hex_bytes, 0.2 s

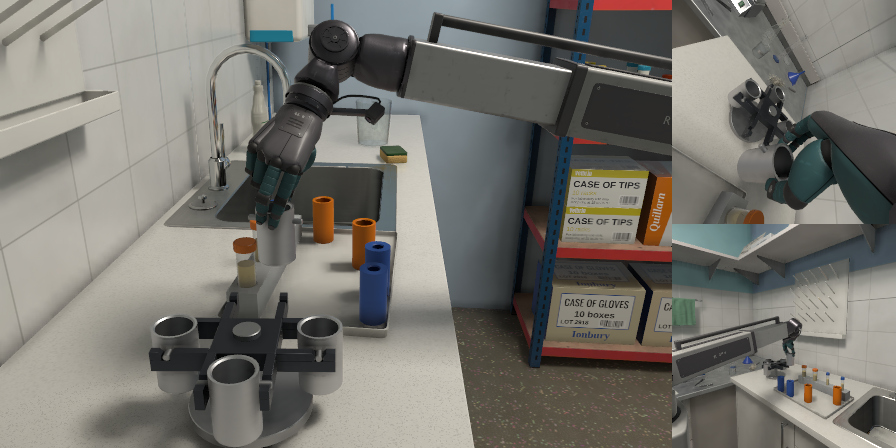R -82 267 731, -32 94 8, -24 0 -97, 45, tips 15 17 122, 23 77 123, 6 77 123, -8 28 65, -16 31 57. Base. Camera 465, 0 37 93, 100 0 0

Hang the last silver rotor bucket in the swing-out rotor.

80AA2782978180169AAD9800800800800800800800800800800800800800800800800800800
